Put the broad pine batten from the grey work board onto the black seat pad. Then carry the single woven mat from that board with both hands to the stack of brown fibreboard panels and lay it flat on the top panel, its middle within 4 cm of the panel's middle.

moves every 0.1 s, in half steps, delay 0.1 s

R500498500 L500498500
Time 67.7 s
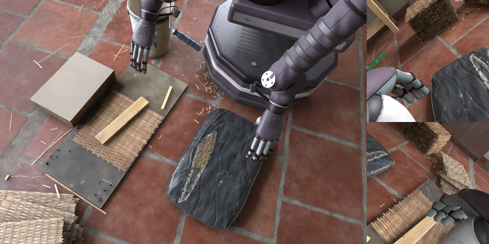C563 R481692414500600500471500404114t515476637i521609641m504609641r487610636l472611618e498549465 L580701335500600500529500596114t515524637i521391641m504391641r487390636l472389618e616561376

R500500500 L502500501
R500510500e500512500 L502510501e500512500
R502526501e500530500 L502528501e500530500
R502546501e498548499 L500548500e498548499
R502558501e496558498 L500558500e497560496
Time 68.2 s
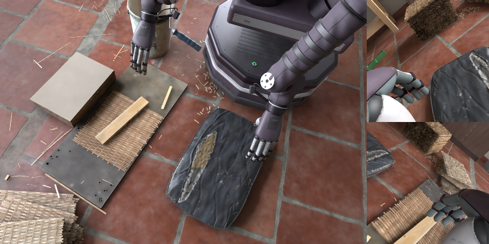C563 R481697414500600500471500404114t515476637i521609641m504609641r487610636l472611618e498553465 L580706335500600500529500596114t515524637i521391641m504391641r487390636l472389618e616565376

R500560500e495562497 L500562500e497562496
R500554500e498556499 L502556501e501556498
R500540500e505544503 L502540501e503544504
hold
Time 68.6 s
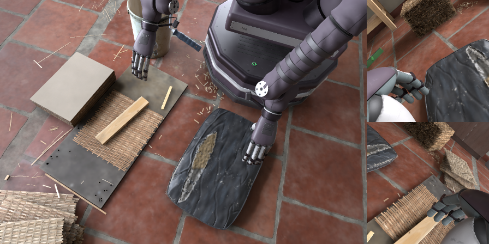C563 R481706414500600500471500404114t515476637i521609641m504609641r487610636l472611618e497563465 L580715335500600500529500596114t515524637i521391641m504391641r487390636l472389618e616575375

hold
L500500500
hold
hold
hold
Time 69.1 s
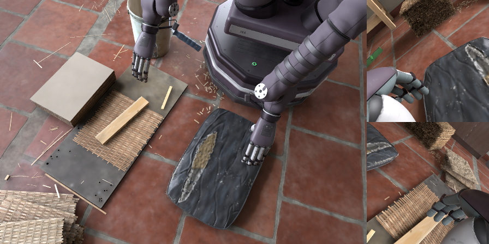C563 R481707414500600500471500404114t515476637i521609641m504609641r487610636l472611618e498564465 L580715335500600500529500596114t515524637i521391641m504391641r487390636l472389618e616576376

R496502494500510500500t500503501i500497500m500496500r500497500l500497501 L507496503
R489508486498520499500t500511502i500488500m500488500r500488500l501490503 L517492506
R480518477496536500500i500488500m500488500r500488500 L528488511
R474526472496550500500t500508501i500490500m500490500r500490500l500493501 L536484513
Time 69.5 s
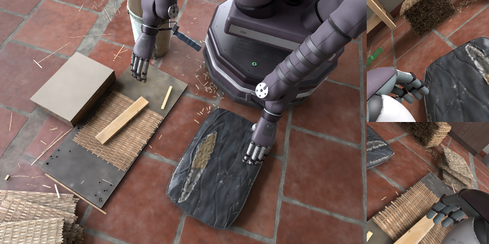C563 R479708412501600499463499407099t515485639i521599641m504599641r487600636l473602621e497565462 L582715336500600500529500596114t515524637i521391641m504391641r487390636l472389618e618575376

R469532463496560500500t500504500l500496500 L543482517
R465534458496568500500t500509501i500497500m500498500 L551478518
R464536456496572500500t500501500i500499500r500499500 L558474522
R464536456494574499500t500499500 L566472525
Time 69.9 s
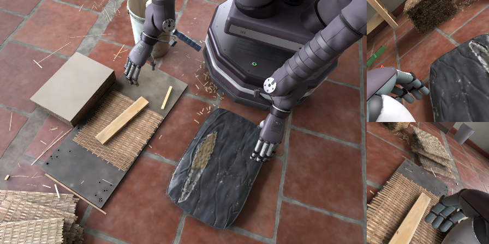C563 R474714405500600496432497427087t515492640i521594641m504595641r488596636l473598621e495571450 L589711339500600500529500596114t515524637i521391641m504391641r487390636l472389618e623570375

R465538454494574499500 L572472526
R465538454494574499500 L575470528
R465538454496574498500e498554430 L575470528
R463538453496572498500 L575468528
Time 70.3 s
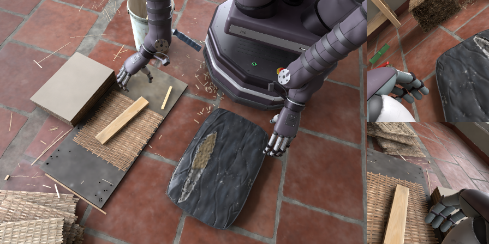C563 R467720398499600492408496462090t515489640i521594641m504595641r488595636l473598621e495579437 L601707343500600500529500596114t515524637i521391641m504391641r487390636l472389618e632564375

R463538453495572497500 L575470528
R465538454494574499500 L576470526
R465536454494574499500 L574470527
R465536454494574499500 L570472525
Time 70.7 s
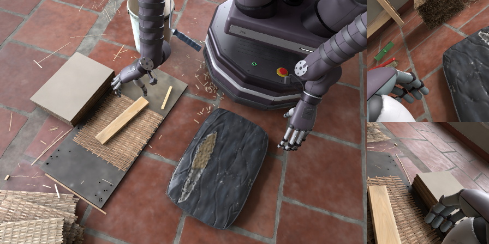C563 R461727390496599490400497503090t515489640i521594641m504595641r488595636l473598621e495589428 L614702347500600500529500596114t515524637i521391641m504391641r487390636l472389618e642558377

R465536454494574499500 L564474524
R465538454495572497500e493580474 L558478522
R468534456495566497500e493582479 L549480519
R472532462495560497500e494578484 L541482516
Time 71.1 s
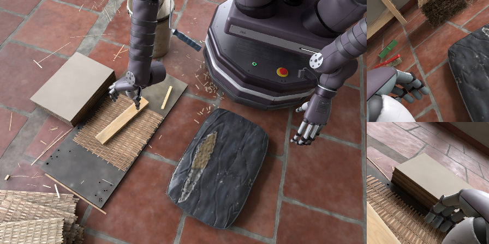C563 R455733382493599489410498543090t515489640i521594641m504595641r488595636l473598621e494601423 L623698351500600500529500596114t515524637i521391641m504391641r487390636l472389618e650554379

R476524471496548500500 L532486511
R484518479497536501500 L524490510
R490508488498520499500 L515494505
hold
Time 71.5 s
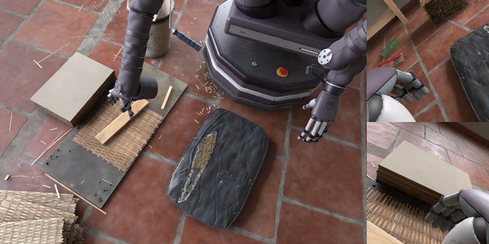C563 R451737378491599489422500563090t515489640i521594641m504595641r488595636l473598621e494611420 L628696353500600500529500596114t515524637i521391641m504391640r487390636l472389618e654552381

L504498502
hold
hold
hold
hold
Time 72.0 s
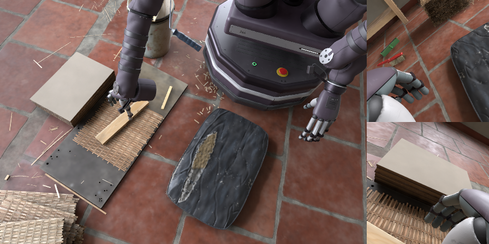C563 R451737378491599489423500563090t515489640i521594641m504595641r488595636l473598621e494611420 L628696353500600500529500596114t515524637i521391641m504391640r487390636l472389618e654552381

R498496499
hold
hold
R500496500
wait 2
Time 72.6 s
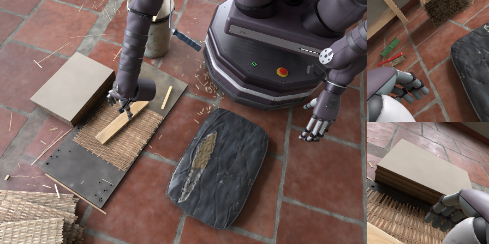C563 R451737378491599489422500563090t515489640i521594641m504595641r488595636l473598621e494611420 L628696353500600500529500596114t515524637i521391641m504391640r487390636l472389618e654552381

R501510498t500504500i500495500m500495500r500495500l500496500
R502526496
R502544496t500504500i500495500m500495500r500495500l500496500
R503556495t500504500i500495500m500495500r500495500l500496500
R500562496t500504500i500495500m500495500r500495500
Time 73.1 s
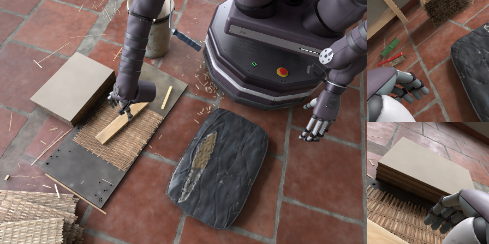C563 R451742377492599489422500563081t515493640i521589641m504590641r488590636l473593621e494616419 L628696353500600500529500596114t515524637i521391641m504391641r487390636l472389618e654552381

R502562496t500504500i500495500m500495500r500495500l500496500
R500552500t500504500i500495500m500495500r500495500l500496500
R502540501t500504500i500495500m500495500r500495500
R500524500t500504500i500495500m500495500r500495500l500496500
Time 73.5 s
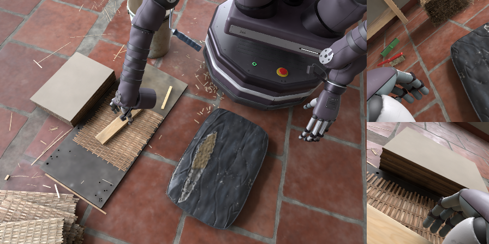C563 R451752377492599489422500563069t515498640i521582641m504583641r488583636l473588621e495625418 L628696353500600500529500596114t515524637i521391641m504391640r487390636l472389618e654552381

Rt500504500i500495500m500495500r500495500l500496500
Rt500504500i500495500m500495500r500495500l500496500
Rt500504500i500495500m500495500r500495500l500496500
Rt500504500i500495500m500495500r500495500l500496500
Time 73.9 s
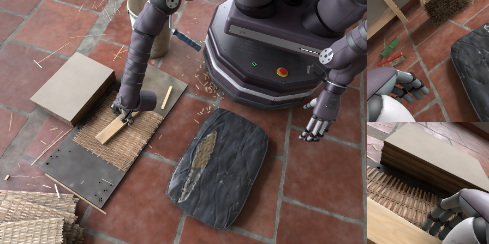C563 R451754377491599489422500563058t515503640i521576641m504577641r488577636l473583621e496627417 L628696353500600500529500596114t515524637i521391641m504391641r487390636l472389618e654552381

Rt500504500i500495500m500495500r500495500l500496500
Rt500504500i500499500m500495500r500495500l500496500
Rt500504500i500501500m500495500r500495500l500496500
Rt500501500i500499500m500499500r500494500l500492500
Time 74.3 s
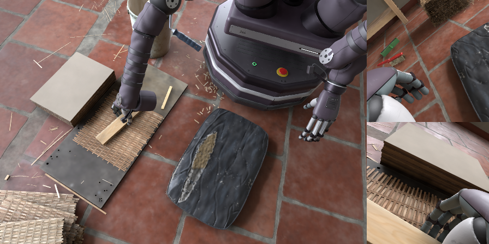C563 R451754377491599489422500563049t515507640i521572641m504571641r488571636l473578621e496627417 L628696353500600500529500596114t515524637i521391641m504391640r487390636l472389618e654552381

Rt500513499i500492499m500497499r500498499l500491500
Rt501526496i499485496m500494497r500497499
Rt502534493i499483495m500492497r500495498
Rr500495499
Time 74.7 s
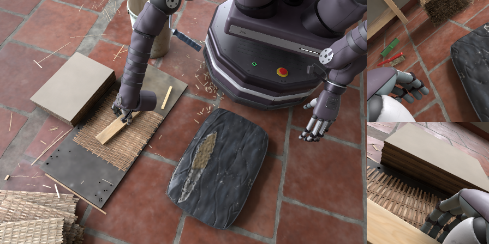C563 R451754377491599489422500563046t515509640i521570641m504570640r487570636l473569621e496627417 L628696353500600500529500596114t515524637i521391641m504391640r487390636l472389618e654552381

Rt502534493i499481495m500489497l500497500
Rt501533493r501495499
R503490499
R505476498i500481494
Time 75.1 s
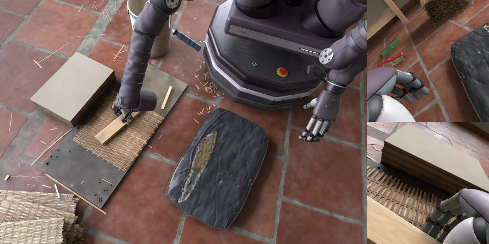C563 R451754377491599489422500563045t516510640i520570641m504570641r487569636l473566621e496627417 L628696353500600500529500596114t515524637i521391641m504391640r487390636l472389618e654552381

R515452496
R526424493
R553408483
R584404474
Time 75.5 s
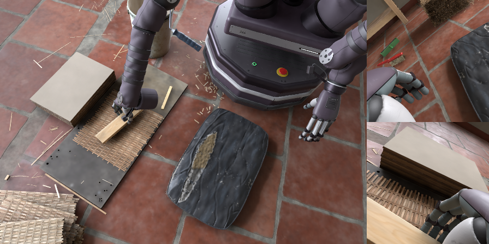C563 R454746376491599489422500563045t516510640i521570641m504570641r488569636l473566621e495617417 L628696353500600500529500596114t515524637i521391641m504391640r487390636l472389618e654552381

R618418464
R639438456
R652462454
R657480452
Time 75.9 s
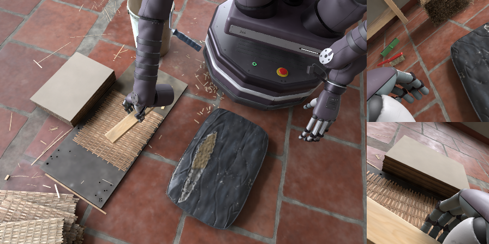C563 R473734370491599489422500563045t516510640i521570641m504570641r488569636l473566621e501605411 L628696353500600500529500596114t515524637i521391641m504391640r487390636l472389618e654552381

R658490450
R660494451t500534492
R660496451500498500500
R660494451
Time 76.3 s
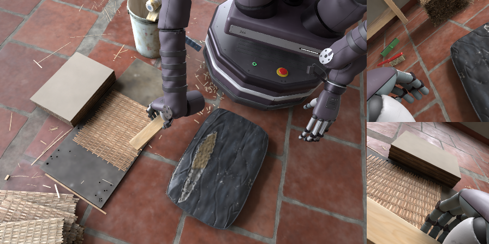C563 R498732362491599489423500563045t516510640i521570641m504570641r488570636l473566621e510606401 L628696353500600500529500596114t515524637i521391641m504391641r487390636l472389618e654552381

R660496449e571526441
R658496450
R658500450
R657504452
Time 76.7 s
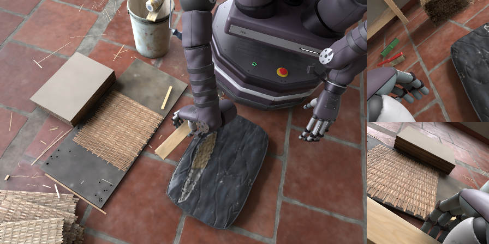C563 R525732353491599489422500563045t516510640i521570641m504570641r488570636l473566621e523610392 L628696353500600500529500596114t515524637i521391641m504391640r487390636l472389618e654552381

R647514454500498500500
R628522460
R605534467t499533492
R578544476
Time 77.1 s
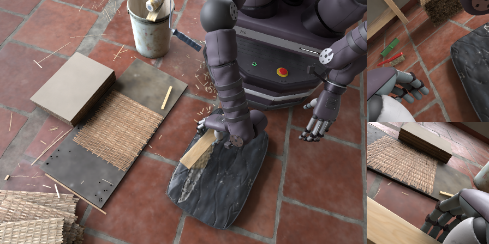C563 R548734346491599489422499562045t516510640i521570641m504570641r488570636l473566621e537617384 L628696353500600500529500596114t515524637i521391641m504391640r487390636l472389618e654552381

R555550482
R538552490
R526542493
hold
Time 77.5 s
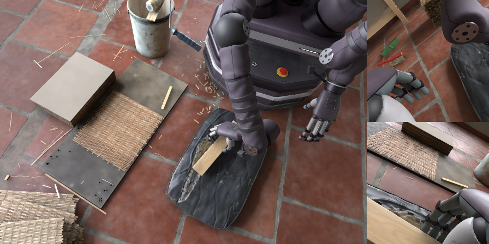C563 R558743343491599489422499562045t515510640i521570641m504570641r488570636l473566621e545626382 L628696353500600500529500596114t515524637i521391641m504391641r487390636l472389618e654552381

hold
hold
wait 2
R500500500t499525495i499485496m501492497r500496499
Rt500509499i500495499m500497499r500499500
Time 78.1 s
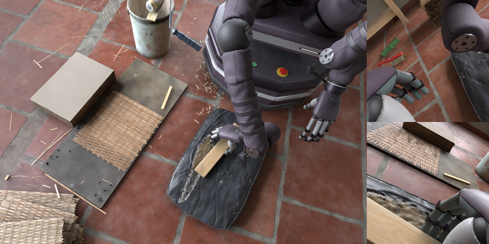C563 R559745342491599489421500562045t515510640i521570641m504570641r488570636l473566621e546627382 L628696353500600500529500596114t515524637i521391641m504391640r487390636l472389618e654552381

Rt500499500i500501500m500501500r500501500l500501500
Rt500497500i500503500m500503500r500503500l500504500
Rt500495500i500505500m500505500r500505500l500506500
Rt500493500i500509500m500510500r500510500l500516500
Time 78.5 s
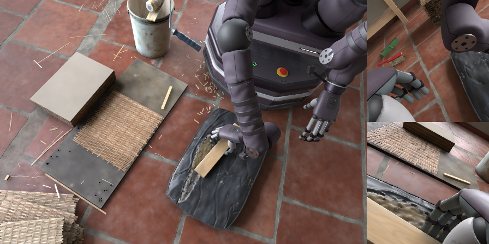C563 R559745342491599489421500562050t516507640i521573641m504572641r487572636l473568621e546628382 L628696353500600500529500596114t515524637i521391641m504391640r487390636l472389618e654552381

Rt500496500i500507500m500507500r500508500l500512500
Rt499500500i500504500m500503500r500504500l500509499
hold
Ri500499500
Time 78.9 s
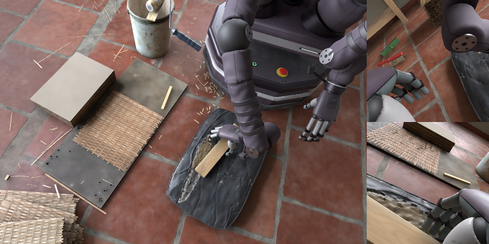C563 R559745342491599489421500562061t515503640i521580641m504580641r487580636l473583620e546627382 L628696353500600500529500596114t515524637i521391641m504391640r487390636l472389618e654552381

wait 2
R496476503 L485502504502490501500t500490502i500512500m500512500r500512500l501509503
R491450505 L469506505505480503500t500489502l501510503
R474418512498506499500 L446510510509466504500t500488502i500511500m500512500r500512500l500512501
R452400521495512497500 L429514514513454506500t500487500i500512500m500512500r500512500l500511500
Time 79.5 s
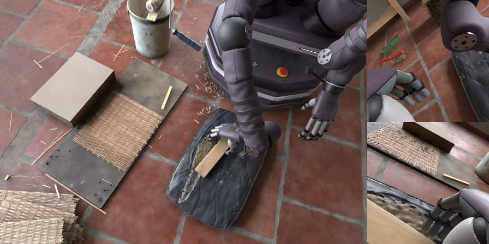C563 R558740343491599489422500562060t515504640i521579641m504580641r487580636l473583620e543622382 L625697353499600502522498597098t515515639i521402641m504402640r487401636l473398621e650553380

R417404538491524496500 L411518519516442508500t500488500i500512500m500512500r500512500l500510499e420522501
R386420551485534495500 L396522521519434507500t500489500i500512500m500512500r500512500l500511500e419528498
R362448564481542493500 L388524524521430508500t500488500i500512500m500512500r500512500l500511500
R351470568479548492500 L383524526522428510500t500493500i500502500m500503500r500506500l500506500
